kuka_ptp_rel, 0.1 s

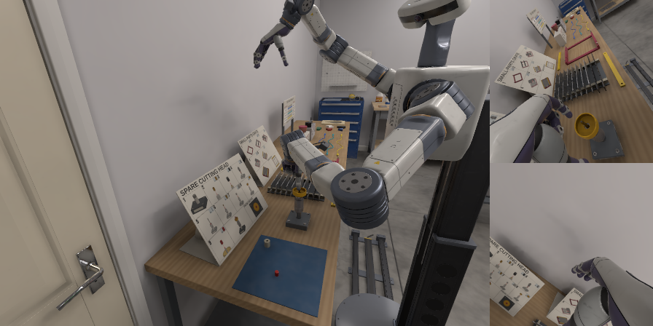R joints 121 12 -77 74 -99 100 -119, 565 2 648, 0 0 -100, 100 0 0, 96, tips 15 -12 123, 21 106 124, 4 106 125, -13 107 122, -28 104 102. L joints 48 52 -61 117 81 -62 -19, 431 110 213, -7 -3 -100, -26 96 -1, 47, tips 15 -4 124, 17 -89 126, 7 -43 73, -10 -41 62, -22 -40 57. Torso joints 901. Camera 293 946 630, 37 -85 -37, -93 -37 -5

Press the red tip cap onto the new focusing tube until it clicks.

R: PTP_REL {A1 -0.04, A2 0.11, A3 0.01, A4 0.05, A5 0.00, A6 -0.03, A7 -0.05}
L: PTP_REL {A1 -2.13, A2 2.65, A3 0.75, A4 -1.10, A5 2.15, A6 2.03, A7 -4.72}
L: SET_ring({ring_x 0.2, ring_y 0.3, ring_z 0.9})
